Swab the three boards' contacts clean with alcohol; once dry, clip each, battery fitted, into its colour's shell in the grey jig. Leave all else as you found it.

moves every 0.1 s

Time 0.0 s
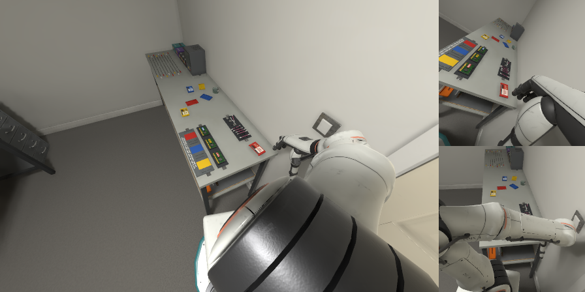C552 R574644341500600499483501599136t521485675i530648677m506649678r482650673l460647646e514535248

hold
Ri499500500m500498500
Ri497500500m500473498r500485502l500497502
Ri494500500m501437479r501441491l502469509
Ri493500499m502424446r502417458l509424494
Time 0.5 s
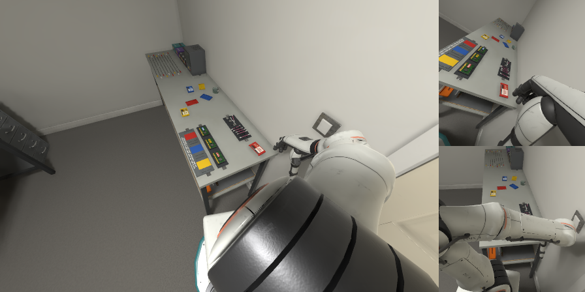C552 R574644340500600499483501599126t521485675i527648677m506615673r482624674l461637651e514535248

Rm503447440r503432425l510415454
Rm502479458r502470436l506448436
Rm501496485l501488453
Rm500498491r501500492l500502479
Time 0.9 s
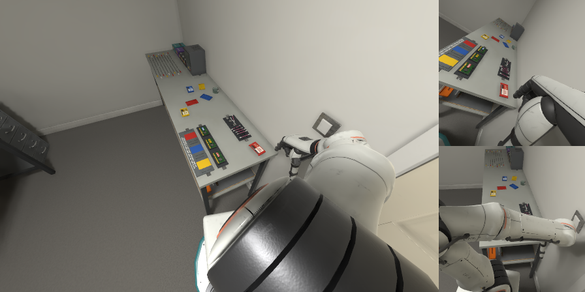C552 R574644340500600499483501599097t521484675i522643678m509562613r485557599l470553598e514535248

Rm500500494r501500497
Rm500500495l501500497 B499503498
Rl501500498 B495510494
B490520488
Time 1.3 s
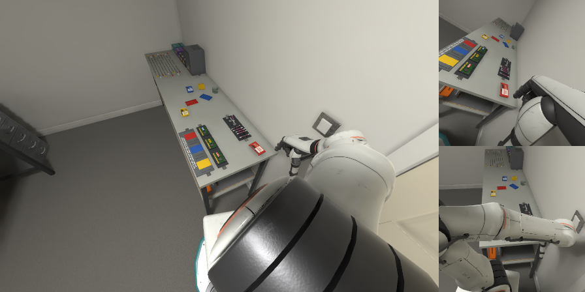C552 R574644340500600499483501599097t521484675i522643678m509562606r486557594l470555586e514535248

B484530482
B480538477
B477546472
B475552468
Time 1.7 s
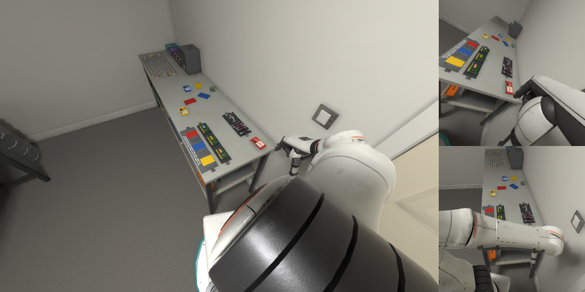C552 R574644340500600499483501599097t521484675i522643678m509562606r486557594l470555585e514535248

B472557465
B471560463
B471560463
B471560463
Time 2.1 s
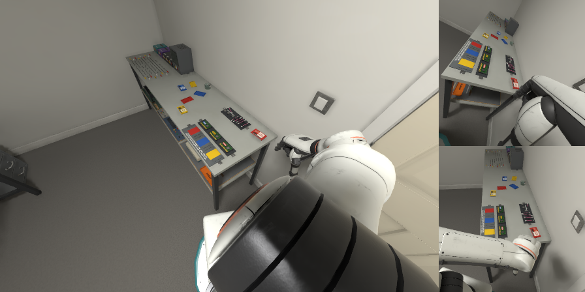C552 R574644341500600499483501599097t521484675i522643678m509562606r486557594l470555585e511535247

B472558465
B475551468
B477546471
B480539476
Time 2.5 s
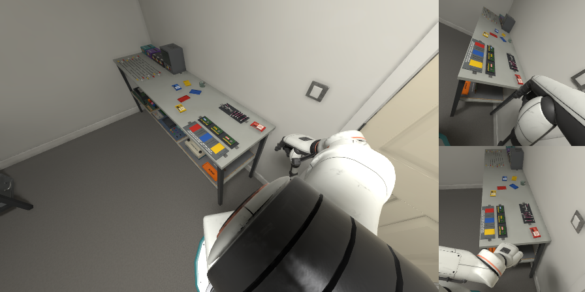C552 R574644341500600500483500599097t521484675i522643678m509562606r486557594l470555585e514535249

B484532481
B489522486
B494512492
B499504497
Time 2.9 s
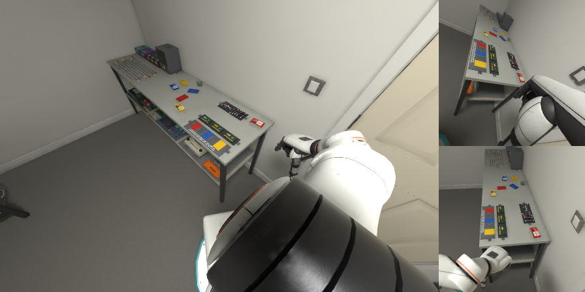C551 R574644341501600500483500599097t521484675i522643678m509562606r486557594l470555585e515535249

B501503498
B503507496
B505513493
B506518490
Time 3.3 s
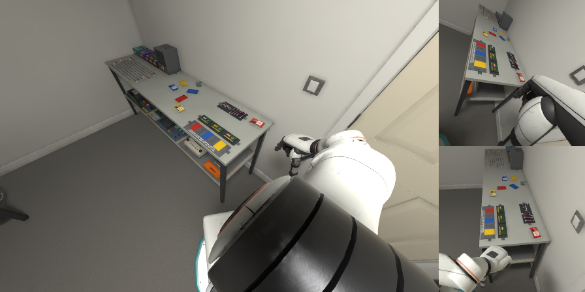C552 R574644341500600499483501599097t521484675i522643678m509562606r486557594l470555585e514535249

B508522488
B510526486
B511530483
B513533480
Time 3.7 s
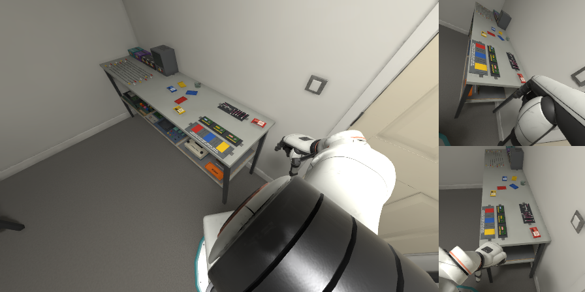C552 R574644340500600499483501599097t521484675i522643678m509562606r486557594l470555585e514535248

B514537478
B516541476
B517544475
B519549472
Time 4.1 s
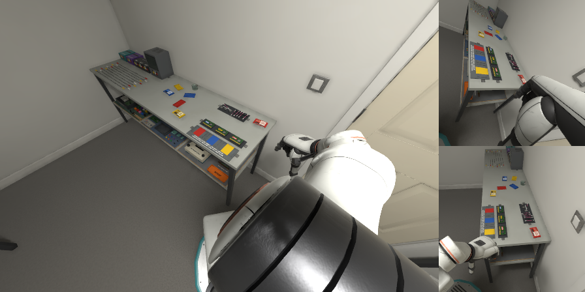C552 R574644341500600499483501599097t521484675i522643678m509562606r486557594l470555585e514535249

B520551471
B522554469
B523556468
B524559465
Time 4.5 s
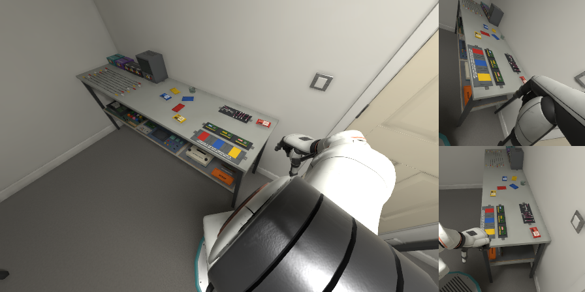C552 R574644341500600499483501599097t521484675i522643678m509562606r486557594l470555585e511535249

B525562463
B525563464
B526565463
B526567462
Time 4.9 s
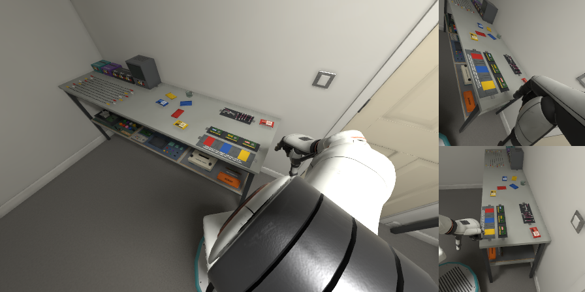C552 R574644341500600499483501599097t521484675i522643678m509562606r486557594l470555585e514535249

B527568460
B528568460
B529570459
B528569460
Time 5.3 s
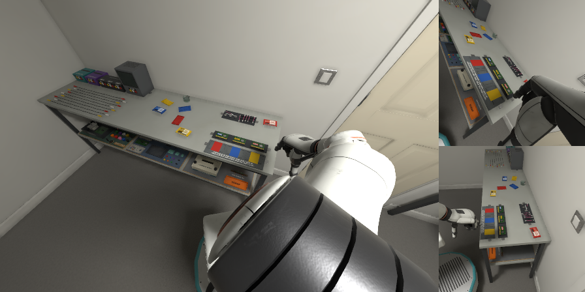C552 R574644341500600500483501599097t521484675i522643678m509562606r486557594l470555585e510535250

B528570459
B528570460
B529571459
B528568461
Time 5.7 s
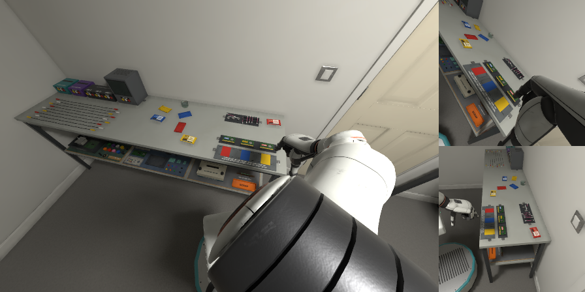C552 R574644341500600499483501599097t521484675i522643678m509562606r486557594l470555585e515535249

B527566461
B527566461
B526564463
B525563464
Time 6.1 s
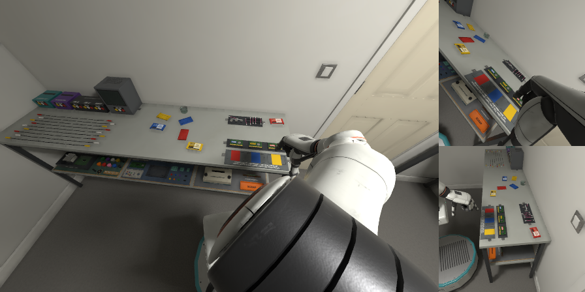C552 R574644341500600499483501599097t521484675i522643678m509562606r486557594l470555585e514535249

B524560465
B523559466
B522555468
B521553469
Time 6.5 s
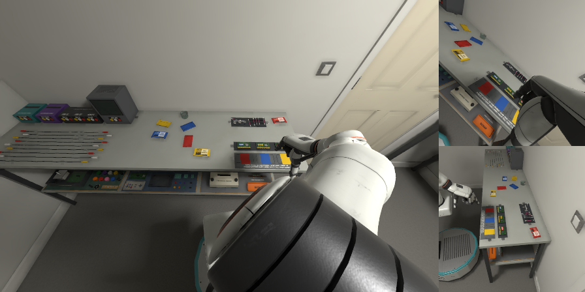C552 R574644341500600499483501599097t521484675i522643678m509562606r486557594l470555585e515535248

B520551471
B519548473
B518545474
B516540477
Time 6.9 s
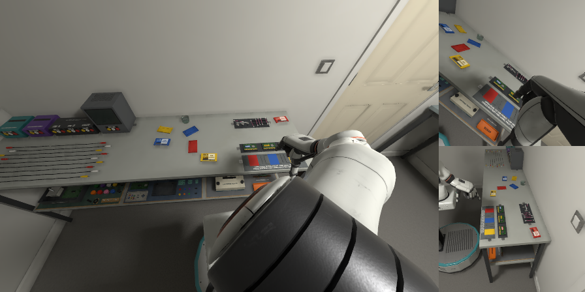C552 R574644340500600499483501599097t521484675i522643678m509562606r486557594l470555585e515535248

B514536479
B512533481
B510529483
B509525486
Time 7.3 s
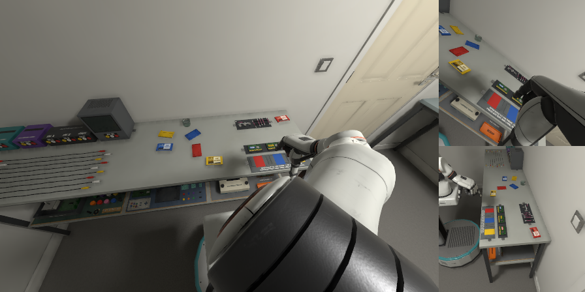C552 R574644340501600499483501599097t521484675i522643678m509562606r486557594l470555585e515535248

B508520488
B507516490
B505512493
B503508496
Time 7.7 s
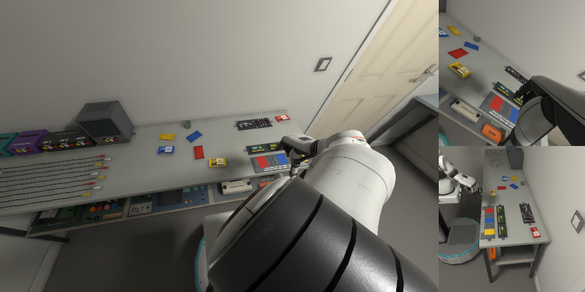C552 R574644340501600499483501599097t521484675i522643678m509562606r486557594l470555585e515535248

hold
hold
hold
R502501507500503500500t500505501i500497500
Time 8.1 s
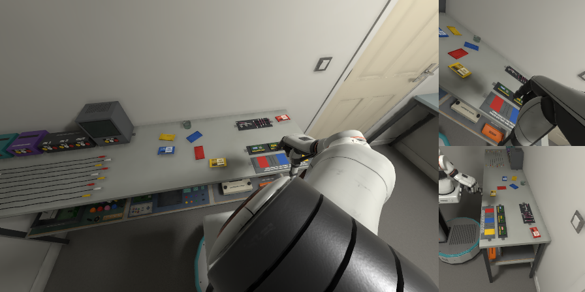C552 R574644340500600499483501599097t521484675i522643678m509562606r486557594l470555585e514535248

R503501517500506501500t500510501i500491500
R505502531501511502500t500514501i500492499
R508503542502516502500t500513500i500494498
R510505551502520502500t500512500i500493499
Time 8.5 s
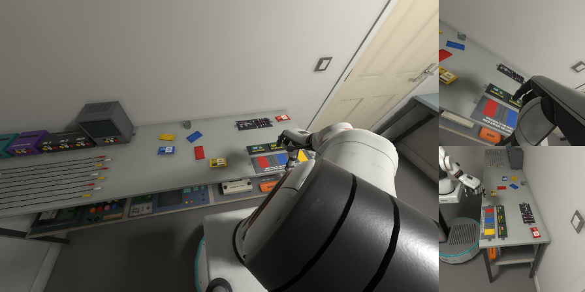C552 R576645352498600500499500600076t522499677i522632678m509562606r486557594l470555585e522533252

R511505557502522502500t500513500i500488500
R509504553503520501500t500513500i500486500
R507502545503517500500t500512500i500487499
R506501539503515500500t500509499i499487491
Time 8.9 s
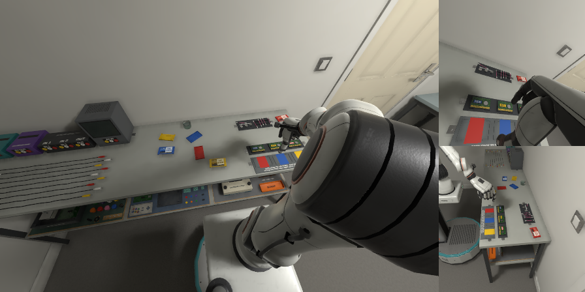C552 R580647374495600501527500596053t522515677i522616677m509562606r486557594l470555585e533531264

R506501536503514501500t500509493i501488483
R505502532503513501500t500510485i502489481
R505502530503512500500i502490488
R505501530502511500500t500503491i501490496
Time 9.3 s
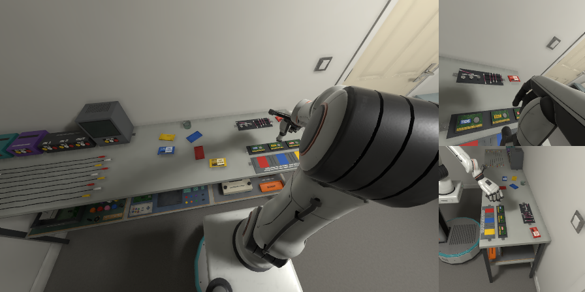C552 R582648387493600504544499590033t522527666i523601658m509562606r486557594l470555585e538531274

R505501530502511500500t501506491i501490499
R505502529502511500500t502512493i501488500
R506502529502512500500t502511495i501488500
R506502529502512501500t502508499i501495500
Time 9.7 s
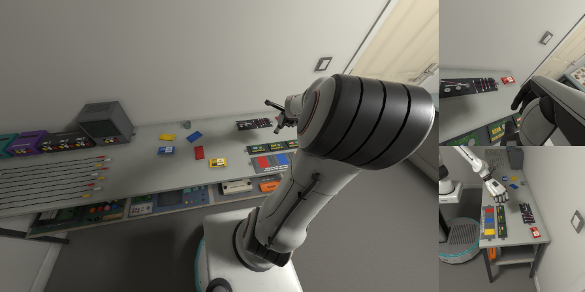C552 R585650402493599507560498580014t524539655i525586657m509562605r486557594l470555585e542533285

R507502536502514501500t501505500i501496500
R509503546501518501500t500508500
R510504555502521502500t500509500i500497500
R511504558502523502500t500501499i500496498l500500499
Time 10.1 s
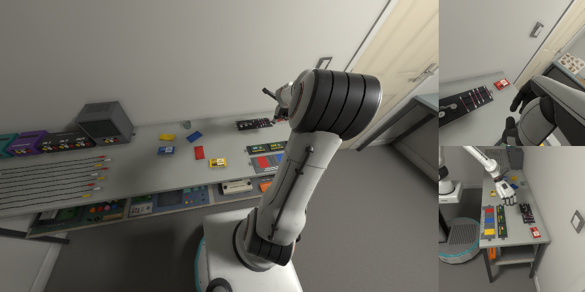C552 R588651418492599510575500566005t524546655i526582657m509562605r486557594l470555585e545539302

R511504558502523501500t501507496i502489495m500500497r500501497l500501497
R510504555502521501500t500502500i499500500m500500501r499500500l501500500
R509504551503520501500t500503501i499503502m500500501l500500501
R509503546502518501500
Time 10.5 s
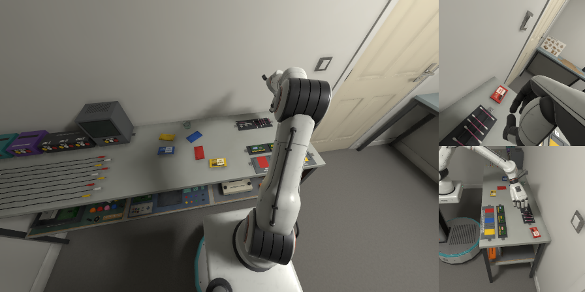C552 R593653445492599515594502535000t525551654i526579656m509562605r486557593l470556584e547555324

R507502540502516500500
R504502527502511500500
R502501517502507500500
hold
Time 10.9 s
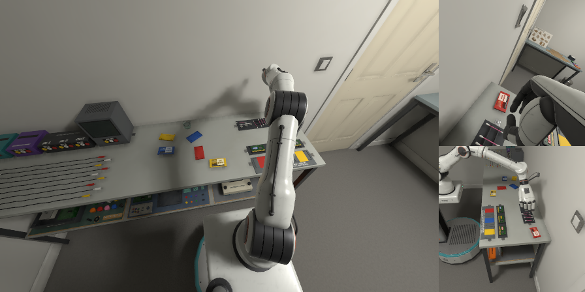C552 R595655458494598517598503517000t525552654i526580657m509562605r485557594l469556585e547569337

hold
R500499499
Ri500501500m499500500
hold
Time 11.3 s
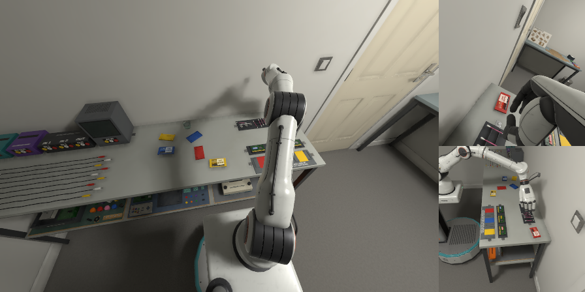C552 R595655459495598518599502517000t525552654i526581657m509562605r485557594l469556585e547570337

hold
hold
R499498498i501500500
R499497498
hold
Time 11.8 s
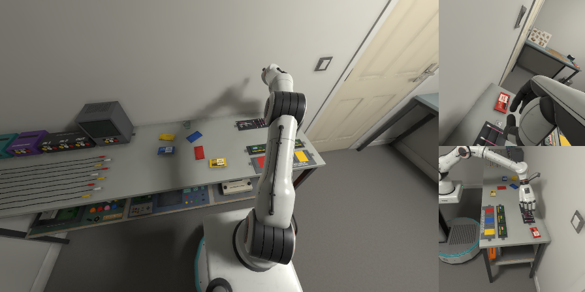C552 R595654459495598518599502517000t525552654i527581657m508562605r485557594l469556585e547569337

hold
hold
R500500499
R500504499i499500500m501500500e500506501
R500510499e500513501
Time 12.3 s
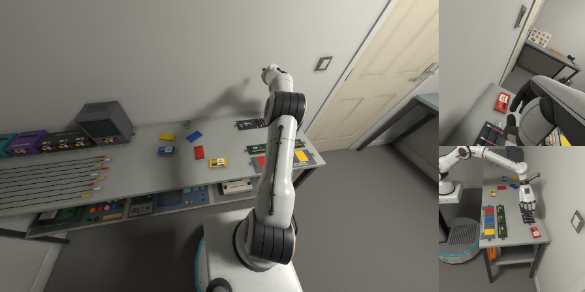C552 R595654459495598518599502517000t525552654i527581657m508562605r485557594l469556585e547569337

R500518499e500520501
R499523499e500523501
R499526499e500524501
R500523499e500523501
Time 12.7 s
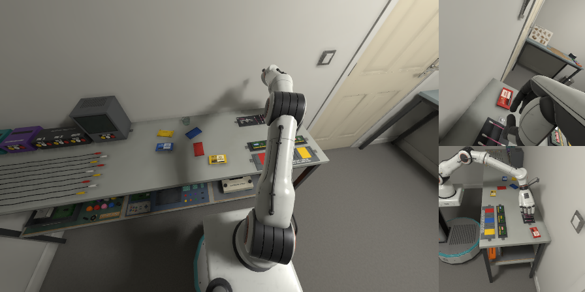C552 R595656459495598518599502517000t525552654i526581657m509562605r485557594l469556585e547569337

R500521499e500522501
R500518499e500521500
R500519499e500522501
R500521499e500523501
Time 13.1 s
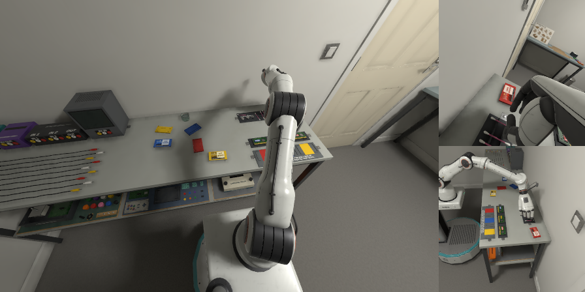C552 R595656459495598518599502517000t525552654i526581657m509562605r485557594l469556585e547569337

R500521499e500522501
R499518499e500520500
R499518498e500521500
R499516499e500522500
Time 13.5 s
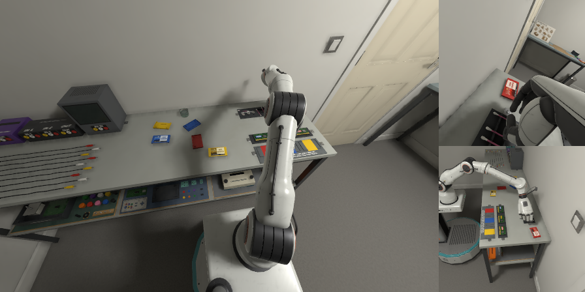C552 R595656459495598518599502517000t525552654i526581657m509562605r485557594l469556585e547568337

R500511499e500519500
R500503499
hold
hold
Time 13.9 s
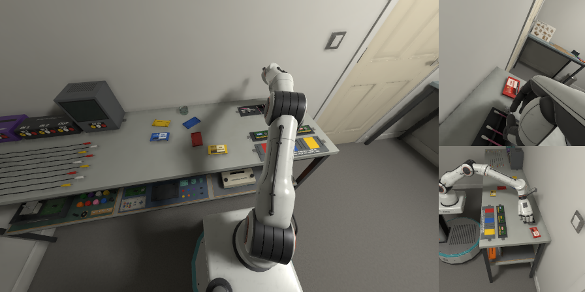C552 R595654459495598518599502517000t525552654i526581657m509562605r485557594l469556585e547569337

hold
hold
R497502501500501500500
R494505502
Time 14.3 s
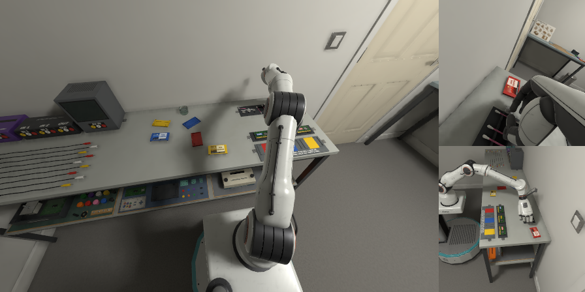C552 R595654459495598518599502516000t525552654i526581657m509562605r485557594l469556585e547570337

R495508502
R499507500500500500500
R500505499
R500502499
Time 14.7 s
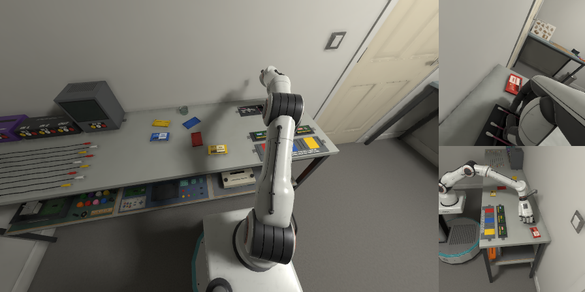C552 R594658460495598518599502516000t525552654i526581657m509562605r485557594l469556585e547571338

hold
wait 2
Rt500505500i500495500
hold
Ri500495500
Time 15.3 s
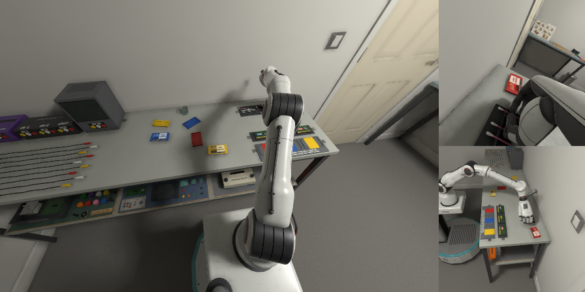C552 R594658460495598518599502516000t525554654i526579657m509562605r485557594l469556585e547571338

Rt499503500i500496500
Rt499503500
Rt500501499i500498498
Rt501502498i501496497m500500498r500501497l501500498
